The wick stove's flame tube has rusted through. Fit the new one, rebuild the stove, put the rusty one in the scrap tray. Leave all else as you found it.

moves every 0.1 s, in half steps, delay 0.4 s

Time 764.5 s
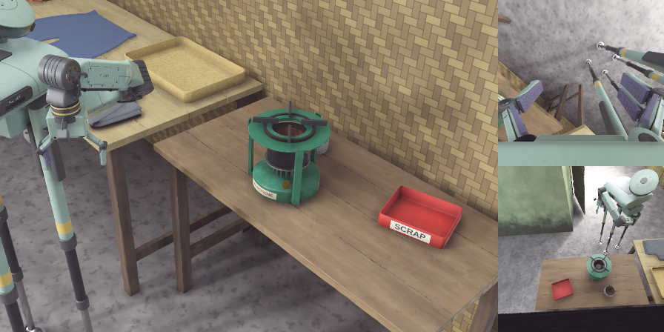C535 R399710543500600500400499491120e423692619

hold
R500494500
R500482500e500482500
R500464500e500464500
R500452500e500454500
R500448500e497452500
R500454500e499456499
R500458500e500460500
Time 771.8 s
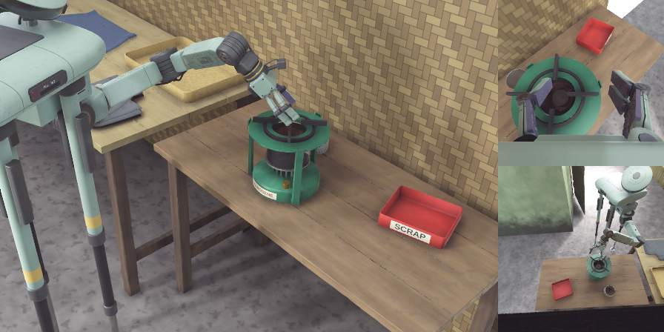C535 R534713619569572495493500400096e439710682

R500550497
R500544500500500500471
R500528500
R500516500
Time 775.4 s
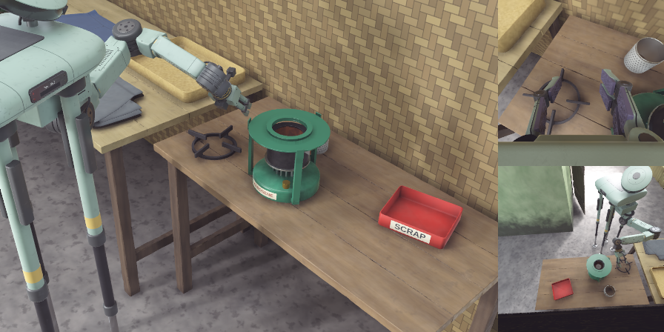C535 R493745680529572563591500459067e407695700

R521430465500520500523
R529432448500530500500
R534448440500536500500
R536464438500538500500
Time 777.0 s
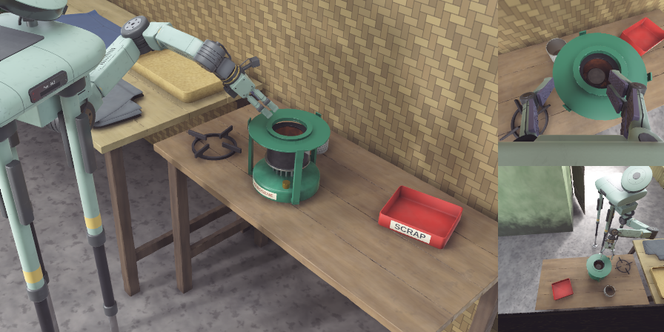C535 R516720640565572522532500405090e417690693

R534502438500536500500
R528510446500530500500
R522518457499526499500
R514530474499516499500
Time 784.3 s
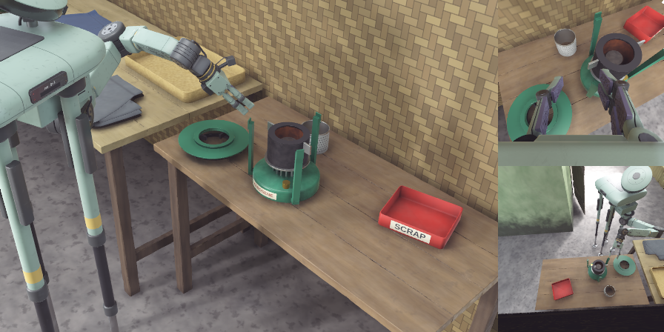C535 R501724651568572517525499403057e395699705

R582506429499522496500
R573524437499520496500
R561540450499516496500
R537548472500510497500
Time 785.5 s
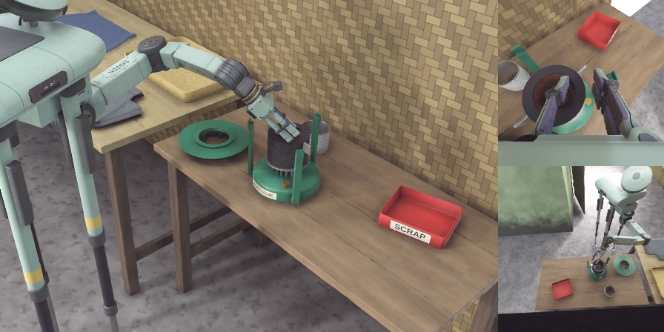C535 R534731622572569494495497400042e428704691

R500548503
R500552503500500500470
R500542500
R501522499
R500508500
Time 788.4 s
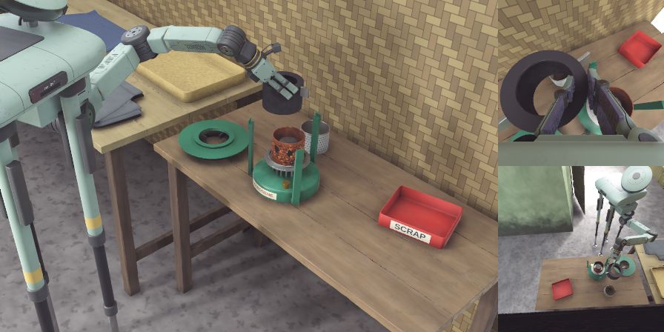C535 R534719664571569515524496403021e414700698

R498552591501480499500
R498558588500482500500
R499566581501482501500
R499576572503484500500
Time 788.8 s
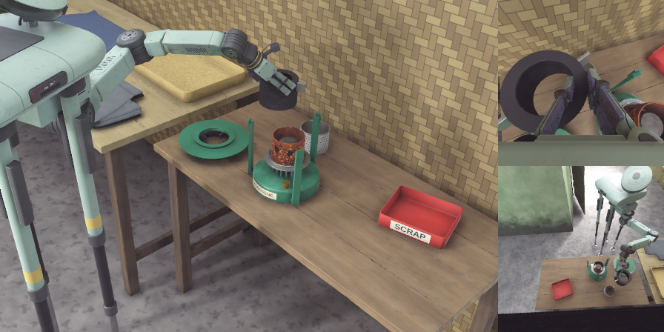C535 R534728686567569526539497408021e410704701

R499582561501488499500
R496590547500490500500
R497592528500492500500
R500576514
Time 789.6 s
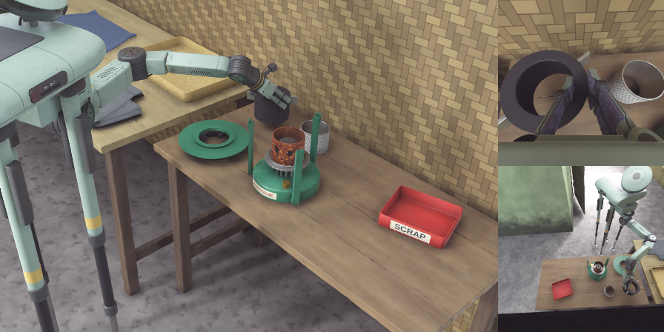C535 R533761716560569540558497419021e407722705

hold
R500502500501500501512
hold
R500500500500500500500
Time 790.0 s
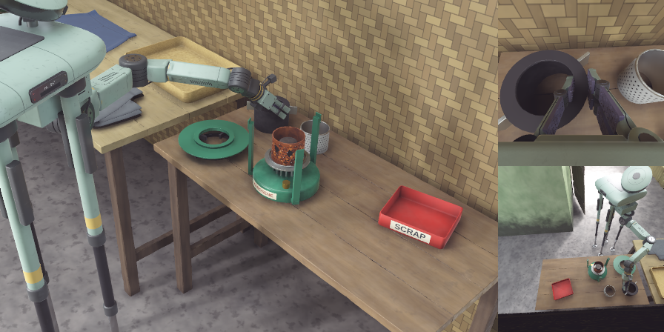C535 R533769716561568541558496419021e407726704

hold
R500500500
hold
hold
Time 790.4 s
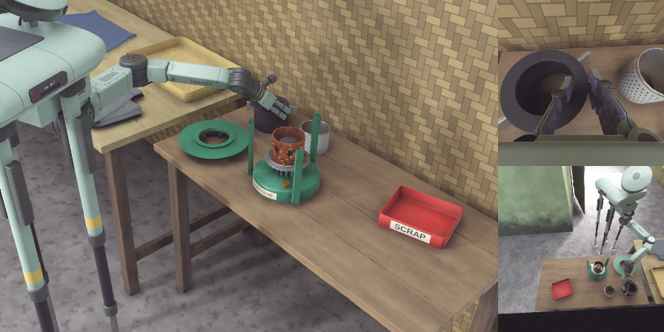C535 R533770716560569541558497419031e407726704

hold
R500486500500500500506
R501470499
R501450493
R500436483500502500540
R501434459500506500540
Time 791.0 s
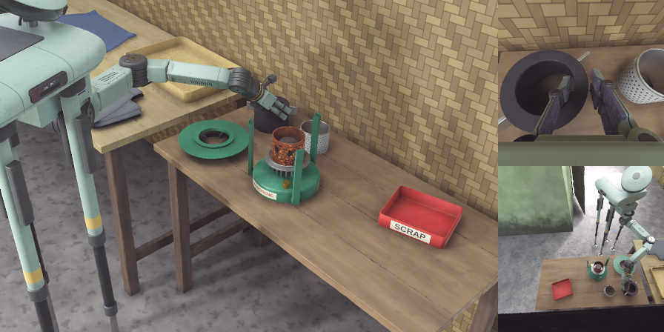C535 R533769716560569541558497419033e407726704

R504436434501508501540
R507442417501510501540
R507448411501510501540
R505456409500510500540
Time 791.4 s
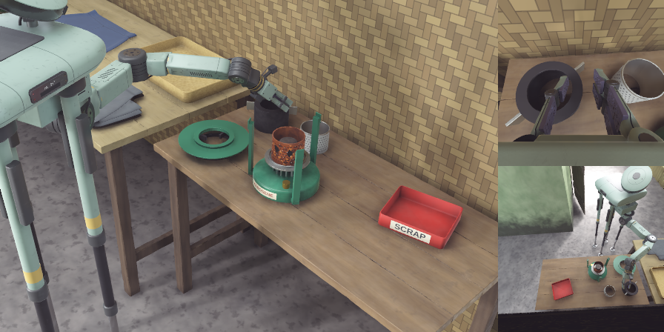C535 R533758714561569540557497418046e407721704

R507458408500510500540
R505462407500512503536
R507464405500512503500
R507464402500512500500
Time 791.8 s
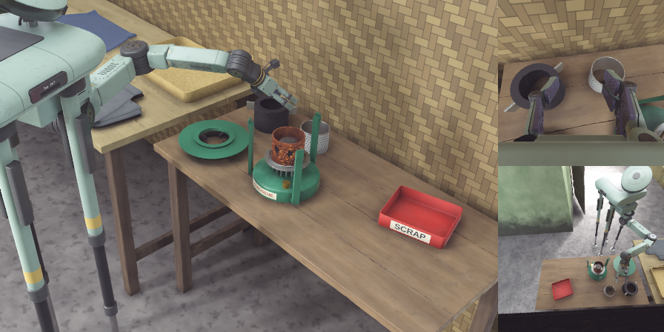C535 R534745695563569536551498414080e410714703

R505468404500510500500
R507468402501510501500
R507472400501512501500
R505478401500512500500
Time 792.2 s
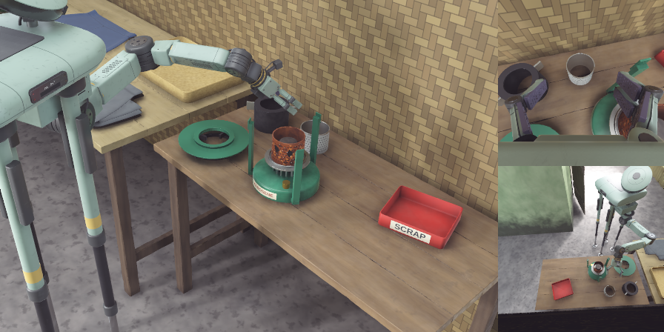C535 R536737674565569531544499410115e416708699

R505484401500512500500
R505502421501510501500
R504520439501508501500
R501534467
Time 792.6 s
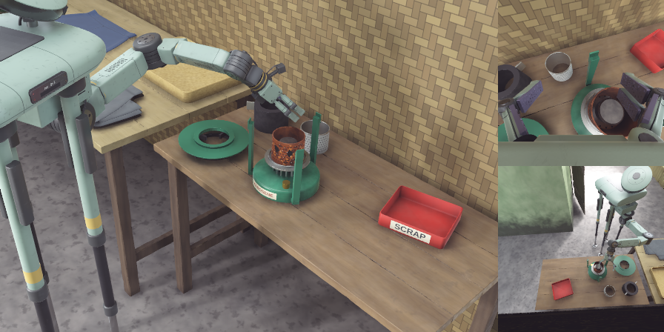C535 R537730653568569526536500407120e424703693

R500538489
R500526500
hold
hold
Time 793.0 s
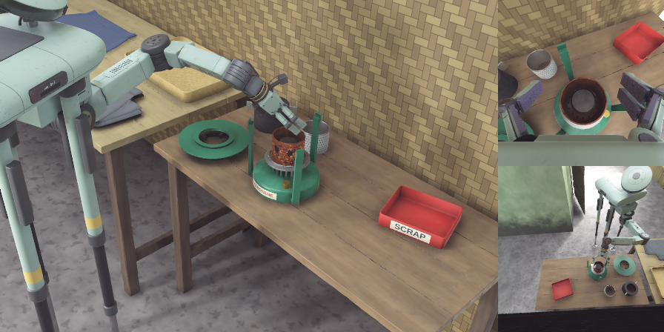C535 R538732637569569522530501405120e432702687

R500502500
hold
hold
R500512500
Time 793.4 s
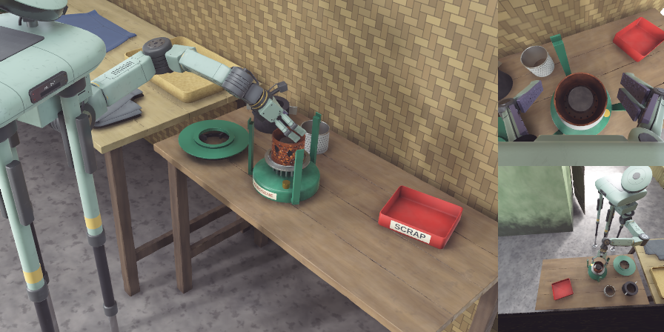C535 R538737636569569522530500405120e432704687

R499526501
R500542503
R501552501
R500558500
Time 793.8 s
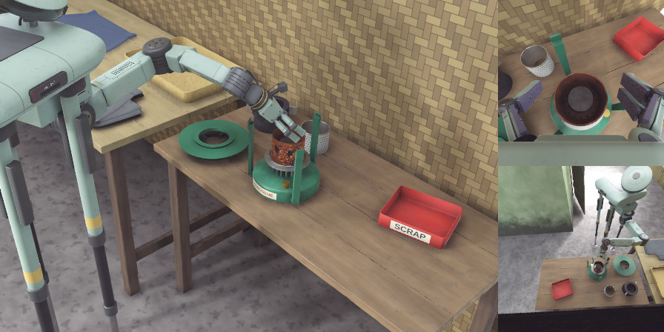C535 R538737636569569522530500405120e432704687

R500552500500500500476
R500536500
R500518500
hold
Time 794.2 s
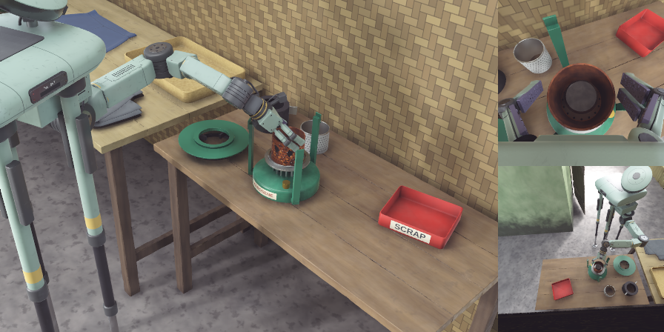C535 R538747637569569522530500405120e432709688

hold
hold
hold
hold
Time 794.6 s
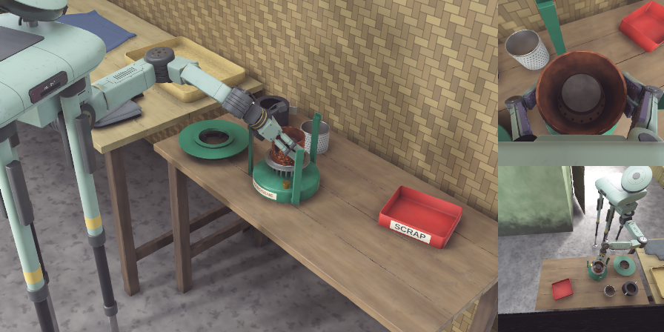C535 R538754637569569522530500405106e433713689

R500486500500500500493
R500468500500500500504
R500440500
R499418499
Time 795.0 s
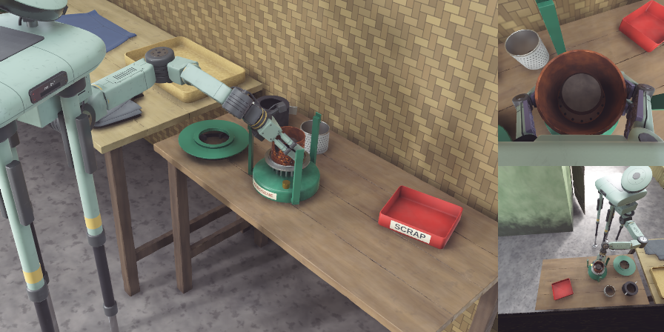C535 R538754637569569522530500405100e433713689

R500402494
R504398487500502500500
R510406465500504500500
R514424441500506500500
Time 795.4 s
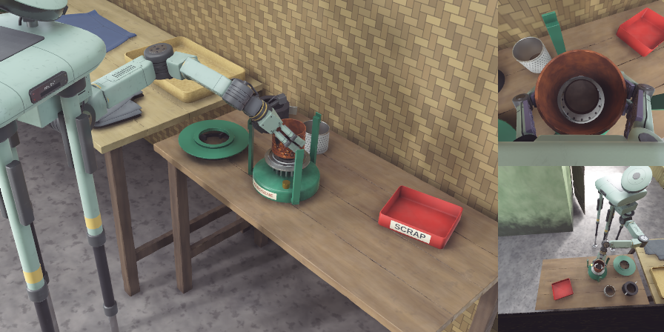C535 R538744637569569522530500405100e432710688

R521450416501508499500
R524476405501510499500
R526488399500512500500
R526492397499512499500
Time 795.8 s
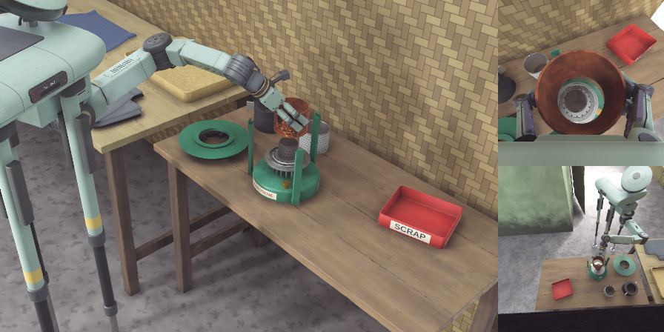C535 R539724631569570520528500404100e434699684

R525496395499512499500
R525498401500512500500
R522506407500510500500
R519522418500510497500
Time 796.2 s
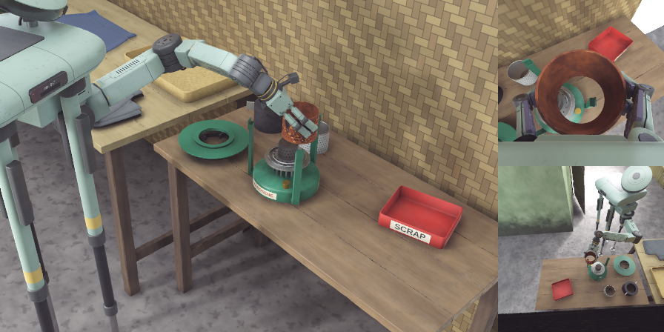C535 R544718610570570515520501402100e444695672

R515554433500508497500
R512582453500506500500
R510598467
R504602476500504500500
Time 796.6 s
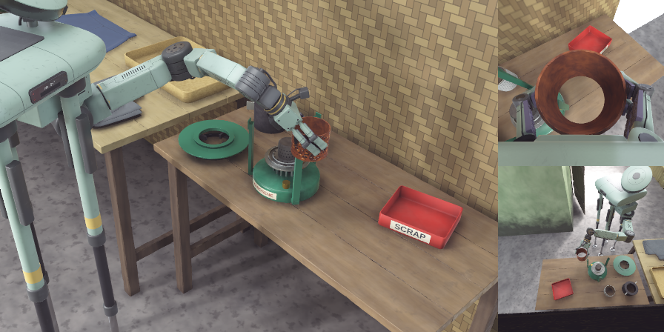C535 R549719589571570509512501401100e452694657

R501602484
R501604490
R501604493
R501602496
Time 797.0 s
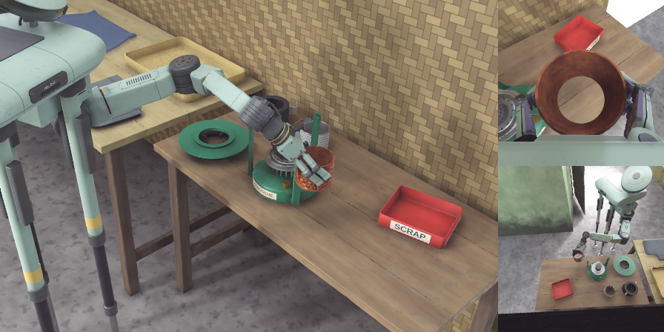C535 R552737579572569507509501400100e457702650

R500596497
R499586499
R500564500
R500548500
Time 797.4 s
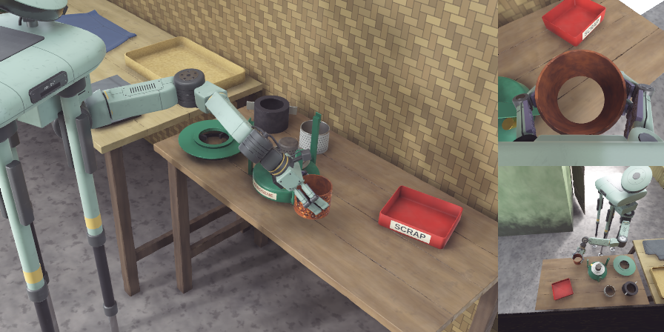C535 R552760577572569506508501400100e459713650

R499526501
R499514501
hold
hold
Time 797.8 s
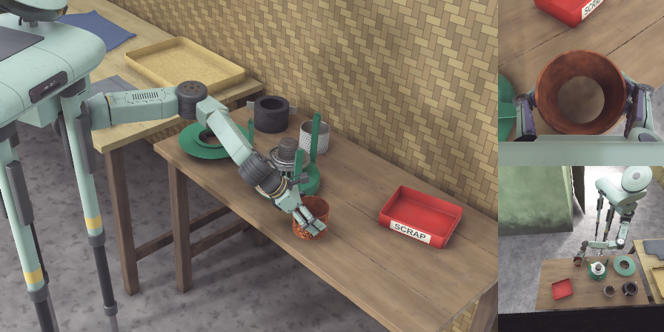C535 R552777577572569506508501400100e460723649

R500502500500500500512
hold
hold
hold
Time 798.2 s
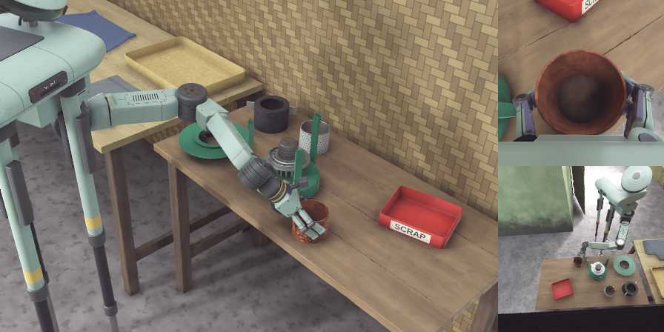C535 R552780577572569506508500400100e460725649

hold
hold
R500484500500500500508
R500466500e499476504
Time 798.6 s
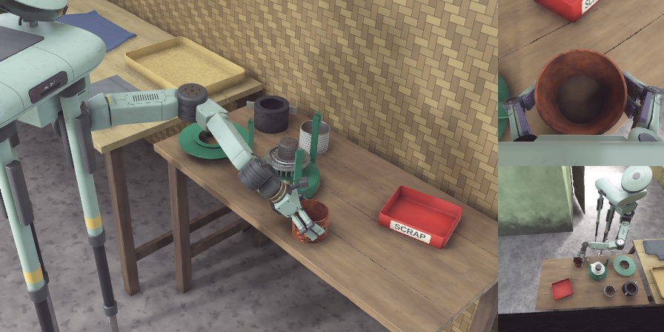C535 R552780577572569506508500400112e460725649

R500438500
R501412501
R501398504
R501394510
R502396518
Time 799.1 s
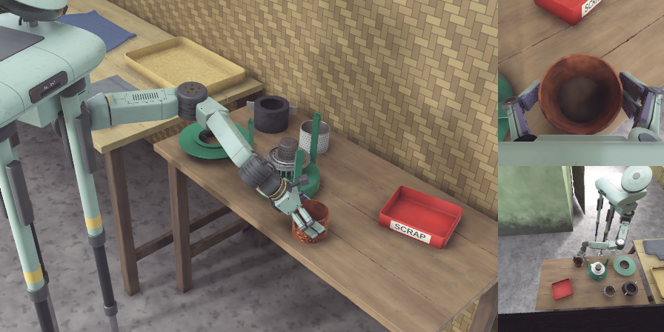C535 R552776577572569506507501400116e460723649

R503396525500498500500
R504400538500496500500
R506406551500496500500
R507414566500494500500
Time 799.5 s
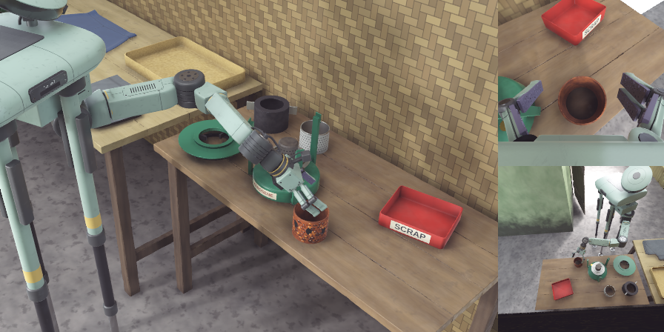C535 R552756578572569506508500400120e459712650

R509426576500494500500
R510440589500494500500
R512450596501492499500
R512464602501492499500
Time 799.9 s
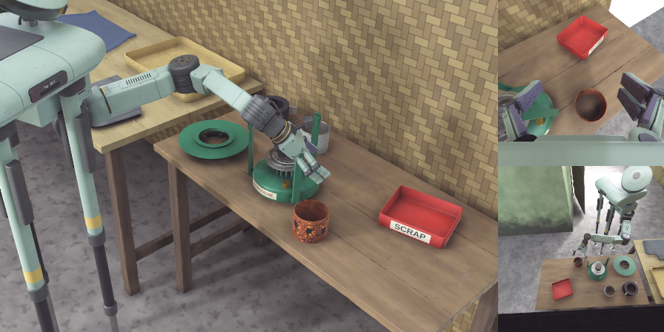C535 R553733586572569507509500400120e456702654

R510474606500492500500
R512486607500492500500
R512494605499492499500
R510500606499492499500
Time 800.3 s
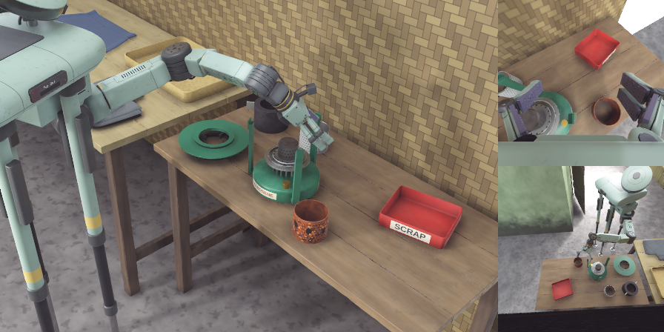C535 R555720605571569511514501401120e450696662

R510504609501492499500
R512510610501492499500
R512518607500492500500
R512524605500492500500
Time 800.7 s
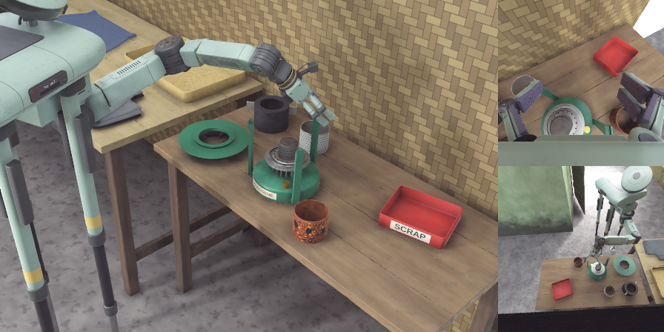C535 R558716628571569514520500402120e444696672

R510528603501490499500
R510538603501492499500
R509548596500492500500
R509560588500492500500
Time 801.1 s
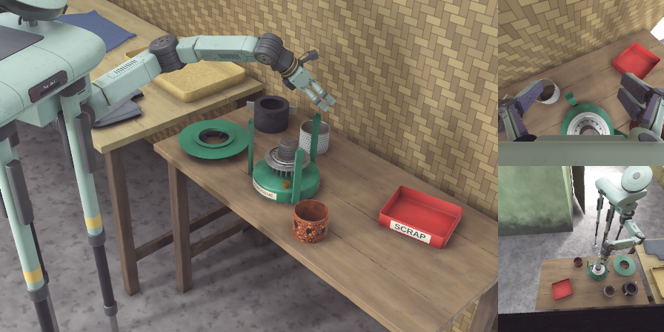C535 R560718652570569518526500403120e439699679

R510572581501494499500
R507582566501496499500
R505590552500496500500
R503598534
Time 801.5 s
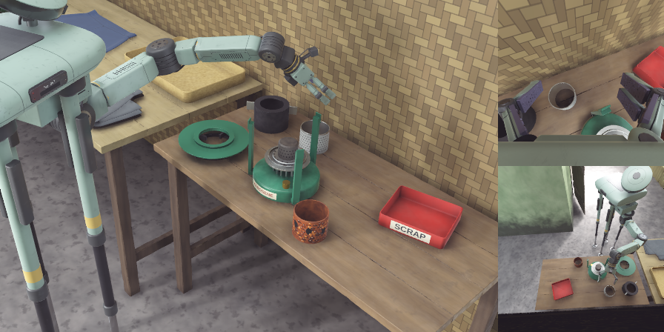C535 R563726674569569523531500405120e436704684

R502600521
R500578508
R500554503
R499530499
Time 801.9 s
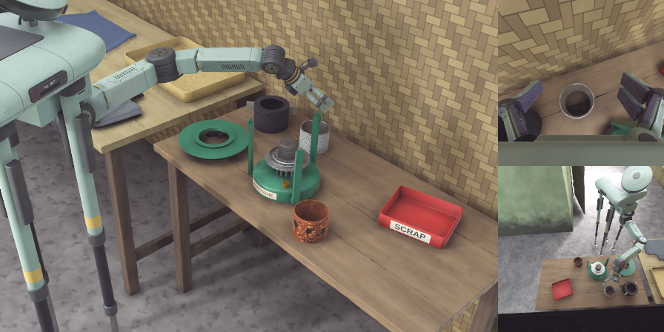C535 R564743689568569526535500406120e434714688

R500512500
hold
hold
R499514499
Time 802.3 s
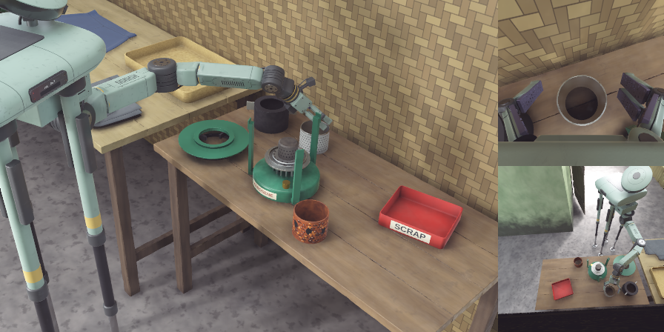C535 R565761692568568526535500406120e433723689

R499528499
R500544500
R501552499
R501558499
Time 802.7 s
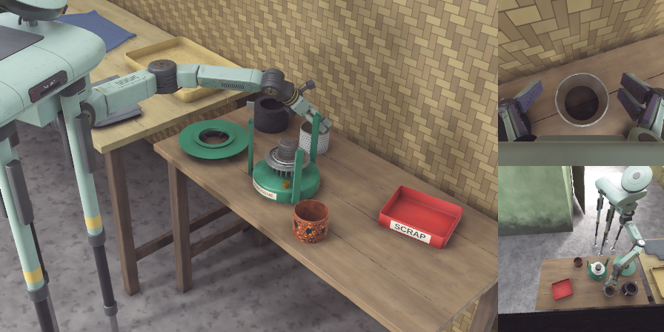C535 R565763692568568526535500406120e433724689

R501554499501498499476
R500536500
R499518499500500500500
R499506501
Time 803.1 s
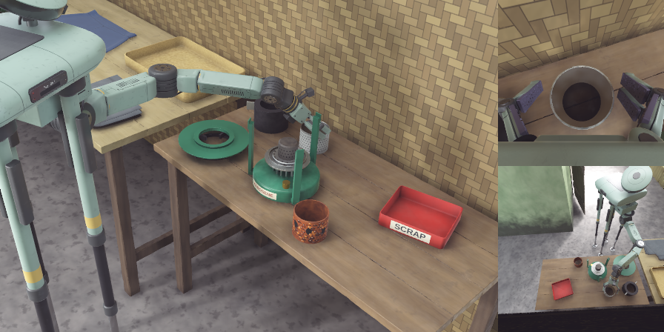C535 R565771691568569526535500406120e433728688

hold
hold
R500486500
R500468500500500500493
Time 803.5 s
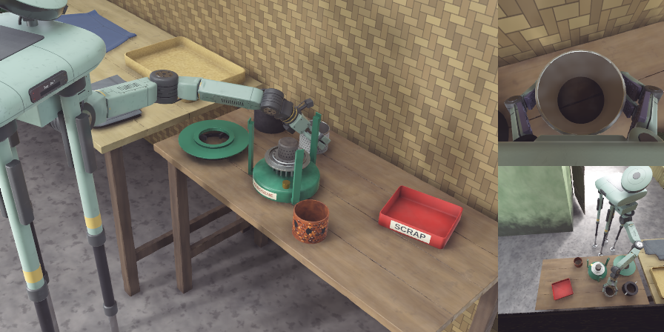C535 R565779691568568527536500407106e433732688

R501436499499500499504
R500412497
R497398494
R494392492
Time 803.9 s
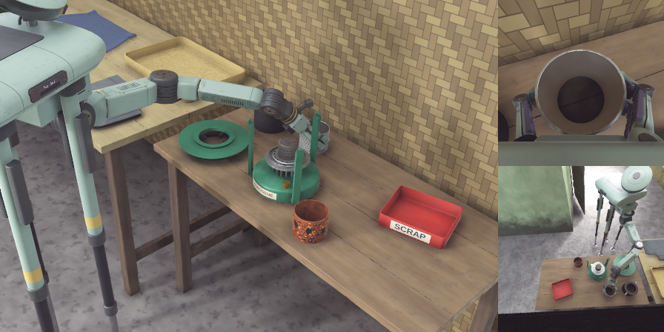C535 R564779691568568527536500407101e433732688

R491388486
R491392480
R489396472501502501500
R484400465
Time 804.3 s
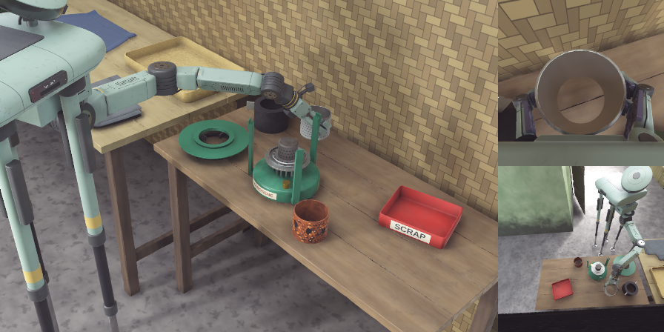C535 R564762691568568526536500407100e433724689

R477408452500502500500
R471416441
R464436428500502500500
R460454415
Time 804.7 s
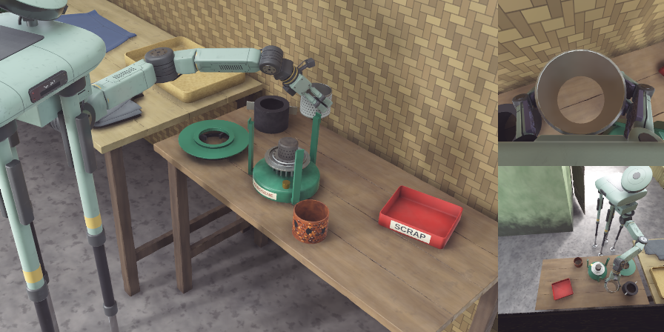C535 R562738686568568526535500406100e433712688

R454478407499502501500
R453496403499504501500
R453512405500504500500
R453524405500504500500
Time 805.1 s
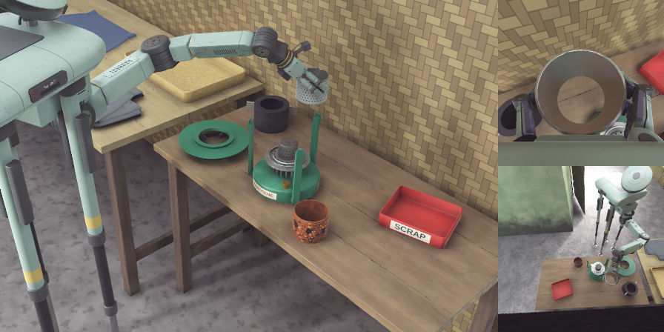C535 R556720674569568525534500406100e431702688

R459544414
R464562425500502503500
R479570453
R489566475499502501500
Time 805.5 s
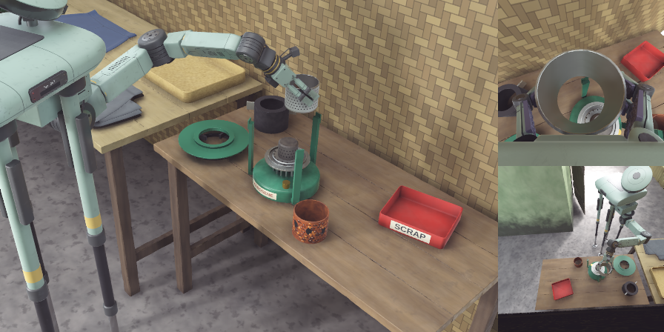C535 R546718653570568524532500405100e430698688

R496544493
R500518500
R500506500
hold
